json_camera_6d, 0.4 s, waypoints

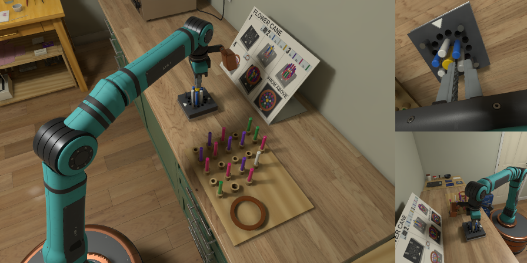R 1 -189 1128, 0 64 77, -24 -75 62, 11. Camera 861, 0 -64 -77
{"arm": {"position": [0.001, -0.189, 1.128], "rotation": [-0.970, 0.185, -0.156, -0.242, -0.745, 0.622], "gripper": 0.011}}

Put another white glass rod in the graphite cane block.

{"arm": {"position": [0.001, -0.190, 1.128], "rotation": [-0.970, 0.184, -0.157, -0.242, -0.745, 0.622], "gripper": 0.028}}
